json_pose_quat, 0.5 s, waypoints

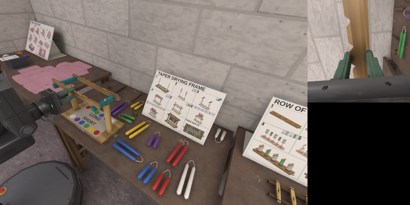R 371 -193 237, 100 -1 1, 1 0 -100, 28. Base. Camera 82 -803 649, 69 39 -61, 54 -84 8
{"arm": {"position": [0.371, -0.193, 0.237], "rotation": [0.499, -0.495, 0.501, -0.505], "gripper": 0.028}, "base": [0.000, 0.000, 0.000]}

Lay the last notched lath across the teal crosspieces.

{"arm": {"position": [0.374, -0.194, 0.232], "rotation": [0.500, -0.495, 0.501, -0.504], "gripper": 0.000}, "base": [0.000, 0.001, 0.000]}
